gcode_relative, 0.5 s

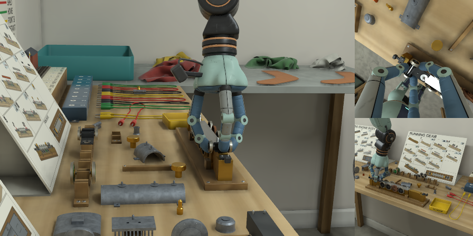R 354 217 63, -7 27 -96, 23 -93 -28, 25, tips 0 -21 146, 19 10 148, -17 9 147. Base. Camera 340 1053 304, 10 -97 -23, -99 -11 3

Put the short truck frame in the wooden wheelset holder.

G91 G1 X0.0 Y0.1 Z7.1 A0.0 B0.0 C0.0 S10.0
